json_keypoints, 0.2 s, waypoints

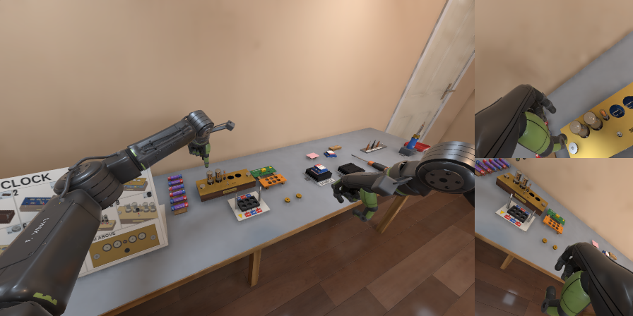R 480 -197 977, -1 -1 -100, 86 51 -1, 17, tips 17 24 106, 17 70 108, 6 44 74, -10 41 66, -22 39 60. L 662 273 954, 1 -1 -100, -83 -56 0, 25, tips 15 -19 124, 15 -74 126, 6 -43 73, -10 -41 64, -22 -40 56. Base. Camera 111 18 1326, 84 18 -52, 21 -98 0
{"right": {"points": [481.7, -196.1, 1097.0, 464.4, -206.7, 977.3, 496.5, -187.8, 976.7], "thumb": [17.2, 24.5, 106.4], "index": [16.8, 69.8, 108.1], "middle": [6.4, 43.6, 73.8], "ring": [-10.3, 40.5, 66.2], "little": [-21.7, 38.6, 59.8]}, "left": {"points": [660.0, 274.4, 1073.5, 642.7, 260.5, 953.5, 680.4, 285.8, 953.7], "thumb": [15.0, -18.6, 124.3], "index": [14.8, -74.4, 125.6], "middle": [6.0, -43.4, 73.4], "ring": [-9.8, -41.2, 63.8], "little": [-21.7, -40.0, 56.4]}, "base": [0.0, 0.0, 0.000]}

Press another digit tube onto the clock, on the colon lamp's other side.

{"right": {"points": [481.5, -195.3, 1097.1, 464.1, -206.3, 977.4, 496.5, -187.2, 976.9], "thumb": [17.1, 23.9, 106.6], "index": [16.6, 69.6, 108.0], "middle": [6.4, 44.0, 73.1], "ring": [-10.4, 40.6, 66.2], "little": [-21.4, 38.6, 59.9]}, "left": {"points": [637.5, 317.3, 1094.4, 619.0, 303.2, 974.6, 656.4, 328.6, 974.3], "thumb": [14.7, -18.5, 124.4], "index": [14.7, -74.0, 125.6], "middle": [5.9, -43.8, 74.2], "ring": [-9.8, -40.9, 65.4], "little": [-21.2, -39.7, 58.1]}, "base": [0.0, 0.1, 0.000]}
